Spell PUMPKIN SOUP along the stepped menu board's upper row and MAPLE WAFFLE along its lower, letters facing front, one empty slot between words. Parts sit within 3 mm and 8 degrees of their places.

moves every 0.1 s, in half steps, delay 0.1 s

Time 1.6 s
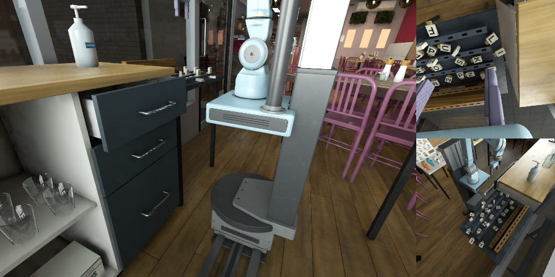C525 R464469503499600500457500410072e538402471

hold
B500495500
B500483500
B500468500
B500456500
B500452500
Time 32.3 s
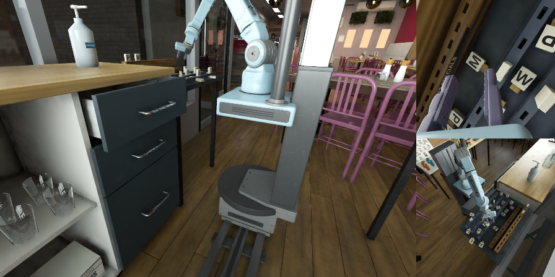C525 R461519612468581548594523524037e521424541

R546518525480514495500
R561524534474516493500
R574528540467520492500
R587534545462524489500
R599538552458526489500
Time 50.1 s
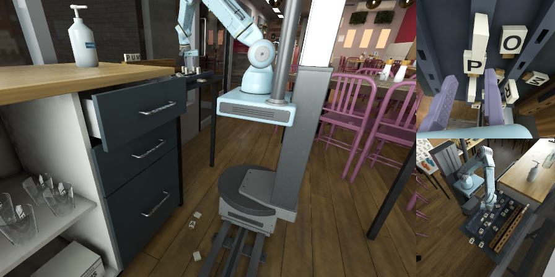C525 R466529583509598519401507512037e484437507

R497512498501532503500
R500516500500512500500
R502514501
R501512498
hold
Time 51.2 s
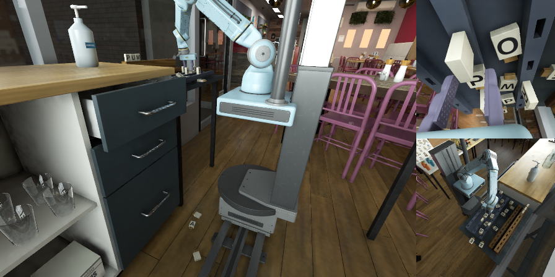C525 R466534583512598518405505532037e479442507

R503514499
hold
R503504499500500500487
hold
hold
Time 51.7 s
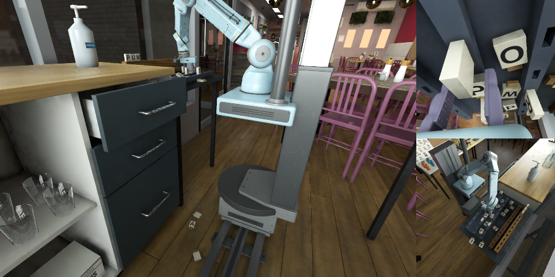C525 R466537583512598518405506532031e479443507

hold
R500492500
R500482500
R498464499499502502490
R493450500498504503500
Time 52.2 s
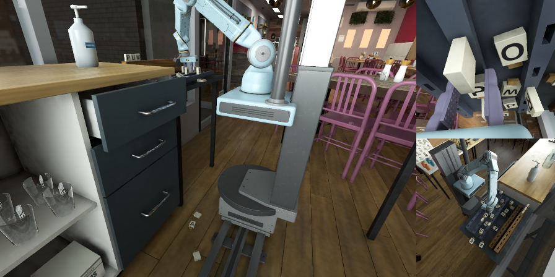C525 R466534583512598518406506532031e480441506

R478448498495510513500
R460456497491520527500
R439466496484532542500
R423472496478542552500
R412474496475546557500
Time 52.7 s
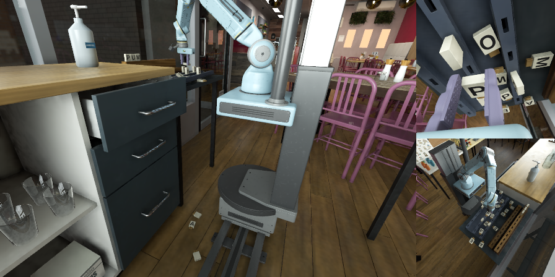C525 R453522582486599507418484555031e487434510

R410472495477548558500e515492521
R412472496477548561500e512494514
R412472499477548561500
R419470503478546557500
R423472500480542553500e507496511
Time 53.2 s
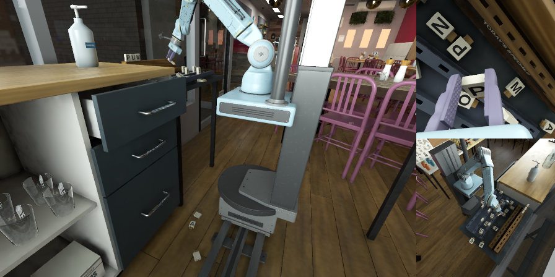C525 R431515581441581504461467586031e490433514

R427472501481540551500e500502504
R432474504480540549500
R431476503480540549500e465526472
R432476504480542549500e440548445
R432476504482542550500e428564426
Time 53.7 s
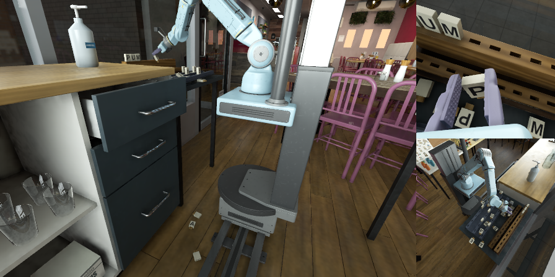C525 R412507582414548520511478597031e483438509

R440476503484538546500e440564433
R451480503486532538500e456554448
R465492504492522525500
R476506504496510514500
R488512504
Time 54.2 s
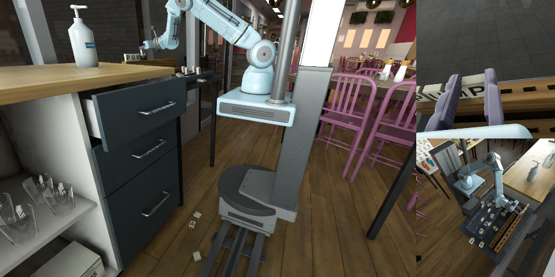C525 R398503583411521540541499591031e473450499

R492510502
R496506500
hold
hold
hold
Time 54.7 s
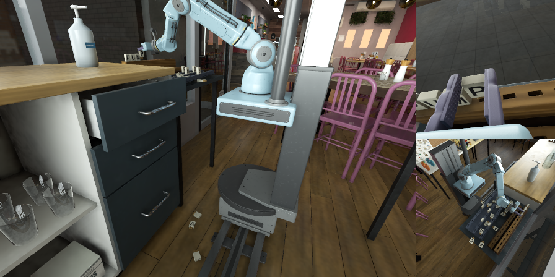C525 R397505584411520541541500591031e472452499

R500502500500502500500
R501506503499502497500
R501510503500502496500
R502512501
R501512498
R500510500
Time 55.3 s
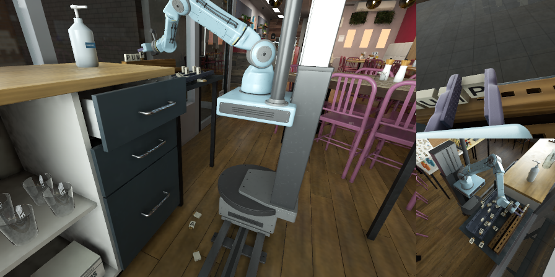C525 R397507584412522542543499590031e471453499

R500506500
R500504500
R500504500500500500510
R500502500500500500506
hold
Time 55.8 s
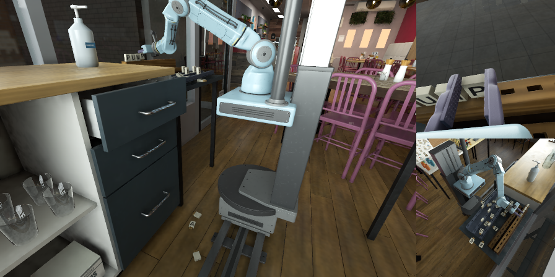C525 R397508584412522542543499590035e471454499

hold
hold
hold
R501494498
R504488498
R512490491493496496500
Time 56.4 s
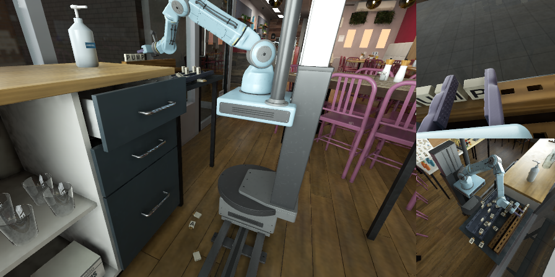C525 R397507584412522542543499590037e471453498

R521498480486492489521
R532516466477486477500e545438527
R543536451468480467500
R551540446467480462500
R552540445472480457500
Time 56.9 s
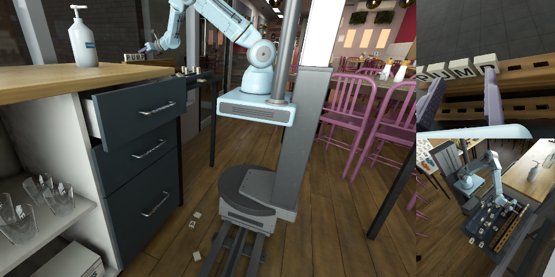C525 R406512575415546525533510594058e483438505

R551540446476482458500
R552542447480484455500e519478500
R556544445483488450500e495496469
R560546447488490446500e475516441
R563548445491496441500e468528429
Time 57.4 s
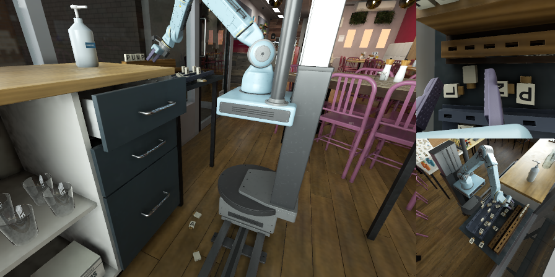C525 R420522560439580503525516595058e485434501

R569548443494502436500e467532427
R568544445497506435500
R561540453499510439500
R549534462502512450500
R529524478503508472500
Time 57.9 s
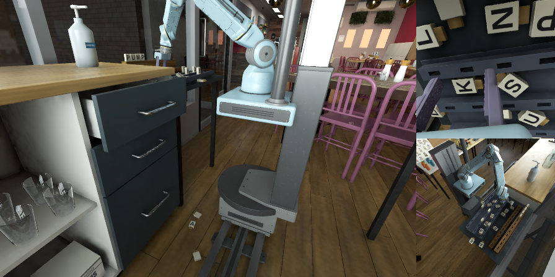C525 R437534546491600500535503594058e477444483

R511518493502504489500
R503516499
R498512499
hold
hold
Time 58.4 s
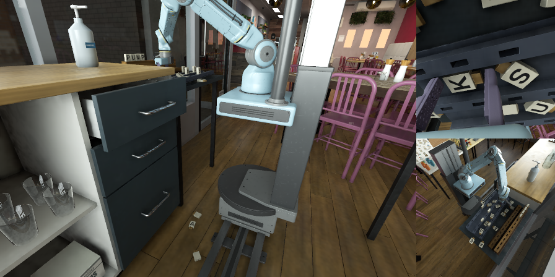C525 R440538544499600501538499593058e475447481

R506496501498500499479
R519488504498502499500
R544470508499504497500
R573456511498508496500
R596454515496512495500
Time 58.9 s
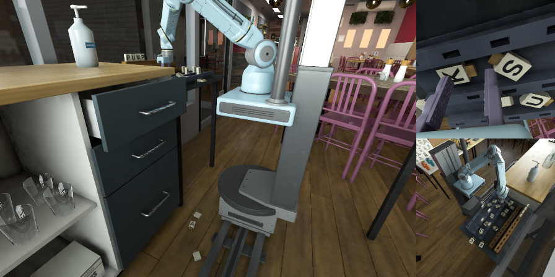C525 R447534545501600500540500592037e480440482

R608460518495514492500
R613480518495512492500
R614498519495512492500
R610512519495514492500
R598520515497512493500
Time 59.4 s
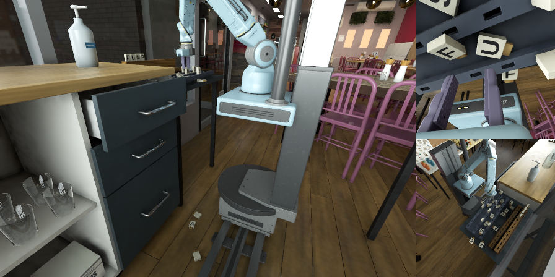C525 R477528550506600495551501586037e489430488

R574522512499508495500
R547520507499506495500
R523528504
R508534502
R500528500
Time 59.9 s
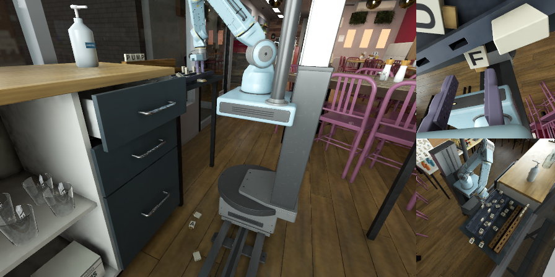C525 R492536553510599493556500583037e487432494

R498518499
R500508500
hold
hold
hold
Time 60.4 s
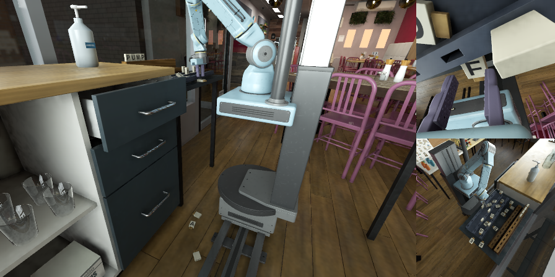C525 R492538553510599493556500583037e485433494

R502516501501500503500
R505532503502500504500
R503530502
R501518498
R499510497
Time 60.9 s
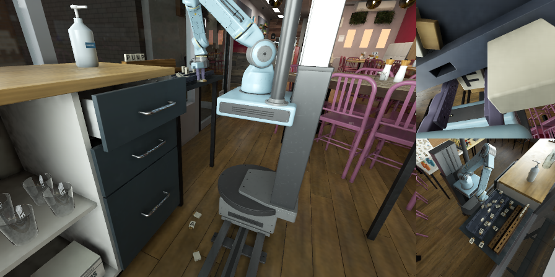C525 R492544553508600495556500583037e483436497

R498504499500500500487
hold
R498500499
hold
R500500500
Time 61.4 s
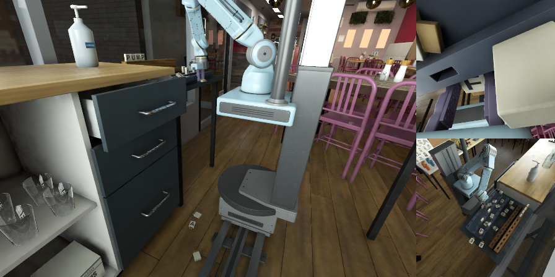C525 R492544553508600494556500583031e483436497

hold
R500500500502500501490
hold
R500500500500500500500
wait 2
R503500499500494500500
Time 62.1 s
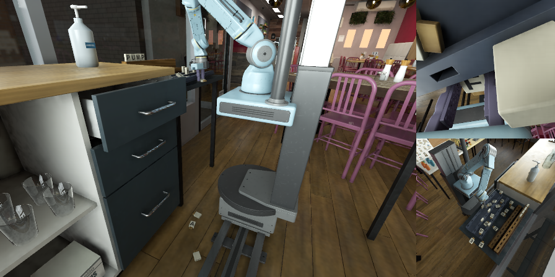C525 R492544553508600495556500583031e483436497

R503500499500488500500
R505500496500484500500
R508500495500484500500
R508500495500484500500
R505500496500484500500
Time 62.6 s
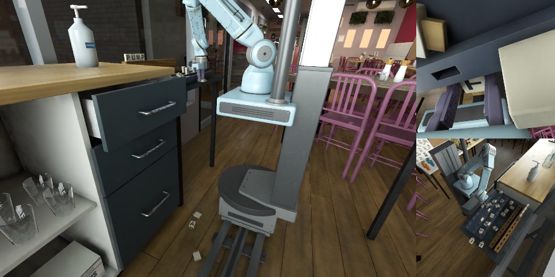C525 R492544552508600496546500589031e484434498

R505500496501482498500
R507500497501482498500
R507500497500486500500
R507500497498488499500
hold
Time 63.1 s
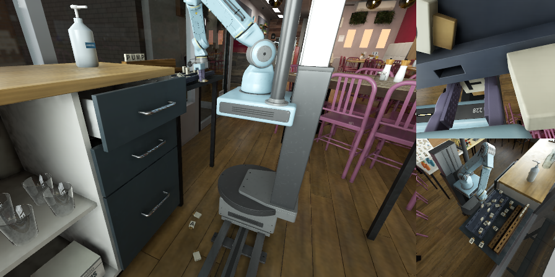C525 R494544552509600497534499594031e486433498

hold
hold
hold
hold
hold
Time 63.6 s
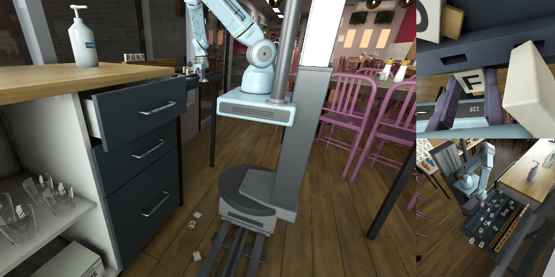C525 R494544552510599497533500594031e486433498

hold
hold
hold
hold
hold
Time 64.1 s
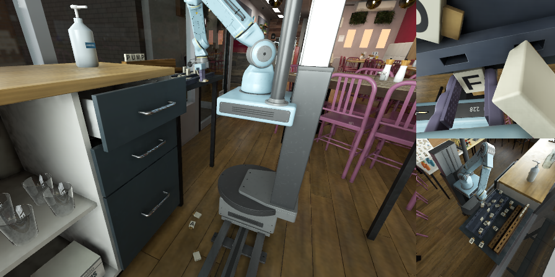C525 R494544552510599497533500594031e486433498

hold
hold
hold
hold
hold
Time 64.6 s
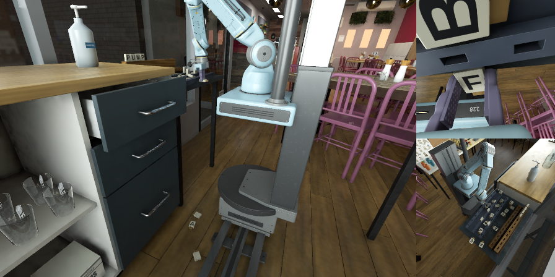C525 R494544552510599497533500594031e486433498

hold
hold
hold
R501492498
R502484501
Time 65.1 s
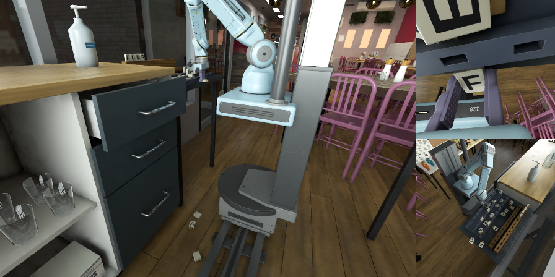C525 R494544552510599497533500594031e486433498

R503474507
R505466519
R504462551
R504468586
R504480614500502500500
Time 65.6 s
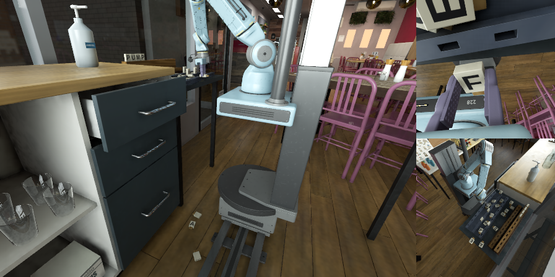C525 R495536560509600497533500594031e489430502

R505488624499504502500
R504496614
R504500591
R501506557502500501500
R501512529
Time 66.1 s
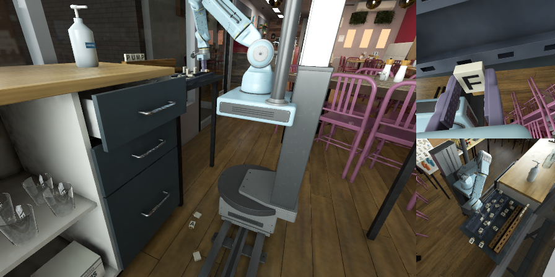C525 R496534589509600496535501594031e488438523

R499512509
R499510502
hold
hold
hold
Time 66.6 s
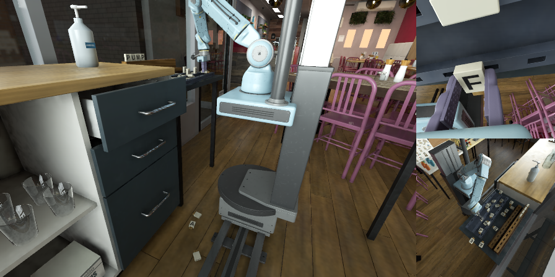C525 R496536591509600497535500594031e487440524

R502508501
R502514501
R502512501
R500506500
R500504500
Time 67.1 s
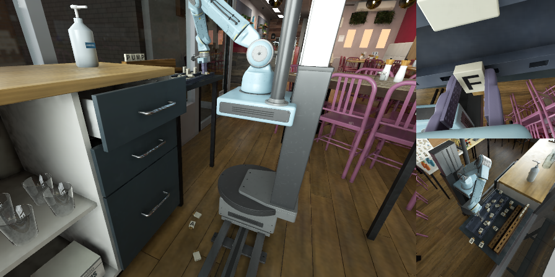C525 R496538591509600496535500594031e486441525

R500504500500500500510
R500502500500500500506
hold
hold
hold
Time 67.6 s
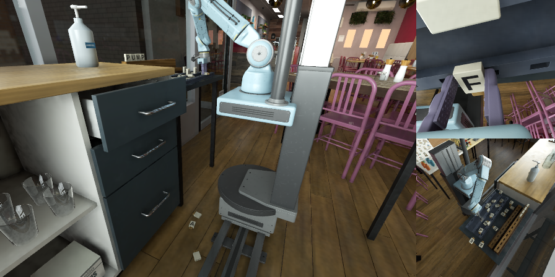C525 R496539591509600497535500594037e486441526

hold
R500492500
R502482501
R507472504502500504500
R517466510503502507500
R544474520507502516500
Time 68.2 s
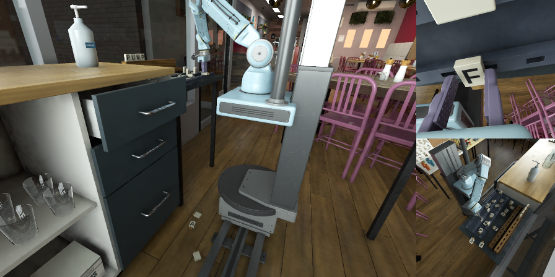C525 R497534592507600498535500594037e489437525

R570486530511502528500
R590492537513504536500
R593494539517504538500e597462560
R597494540517506538500e578484561
R599494541516506540500e563504566
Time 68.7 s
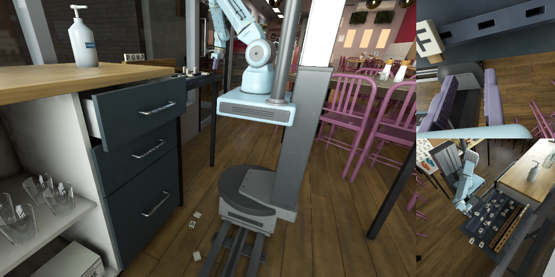C525 R519531601479597510538499592037e512427539

R598494542518504541500e563514573
R594492542517502538500e581512572
R574494533515502530500
R549496520509502520500
R521498508
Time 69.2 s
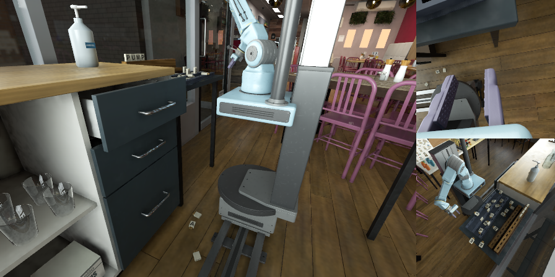C525 R543530610449583524542499591037e531430555

R505500503501500503500
hold
hold
R497498493500496500500
R494498487501490498500
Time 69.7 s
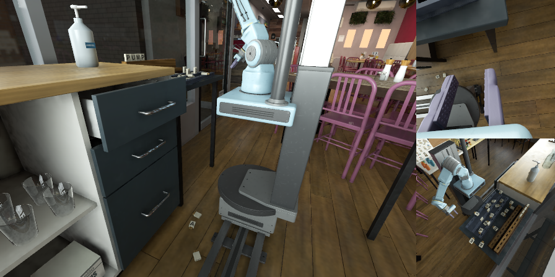C525 R544529611447581525542500591037e532430556

R483494466499476497500
R471490443498460499500
R464486420498446496500
R459484408497436493500
R455482401495432492500
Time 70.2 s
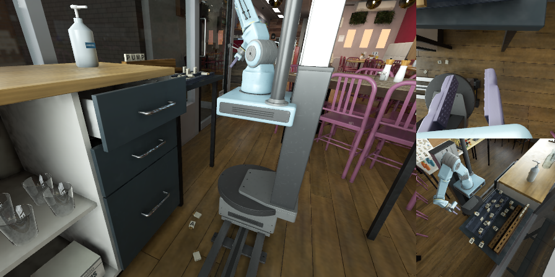C525 R537527596444583504508500600037e533423548

R455482401495432490500
R455484401496432488500
R456484402497434486500
R458482403496436484500
R457480404498436480500
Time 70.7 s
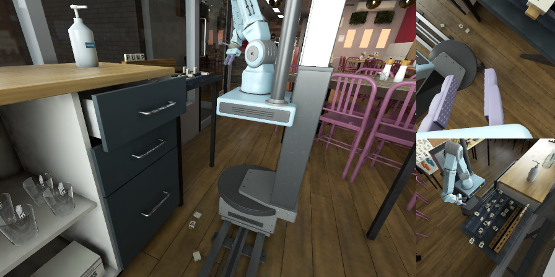C525 R523521567466588468443508582037e530414531

R457478404499438474500
R459478408501440468500
R457478412504440463500
R458476414506442459500
R458476414509446461500
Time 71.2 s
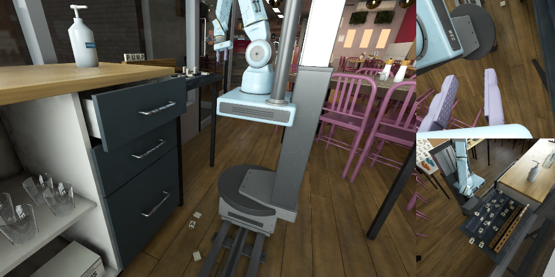C525 R513516544510592462414527543037e527409509

R459480417513448466500
R457484416516448473500
R457488416515448479500
R458492414513446489500
R459498413510446499500
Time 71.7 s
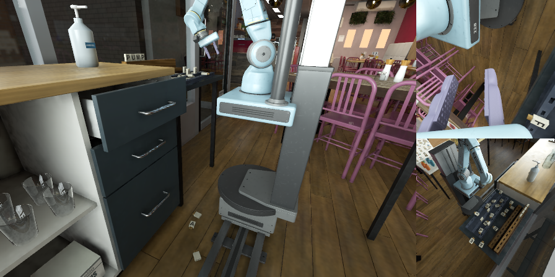C525 R500511520548587490412548504037e525408494

R459502408505446510500
R462502407501446517500
R466502405496446523500
R466504401492446525500
R468504402487444525500
